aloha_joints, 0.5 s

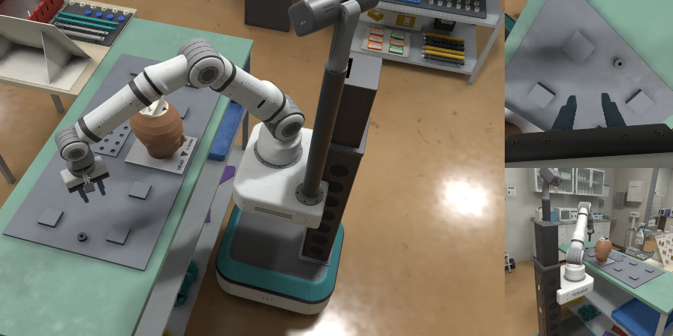R joints -42 34 81 0 65 -94, 508 407 143, 0 -1 -100, 69 73 -1, 38. Torso joints 415. Base. Camera -98 1051 1293, 14 -59 -79, -96 -26 3
[-0.738, 0.601, 1.419, -0.002, 1.128, -1.646, 0.35, 0.415, 0.000, 0.000, 0.000]

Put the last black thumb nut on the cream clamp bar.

[-0.768, 0.723, 1.300, 0.000, 1.123, -1.999, 0.35, 0.415, 0.000, 0.000, 0.000]
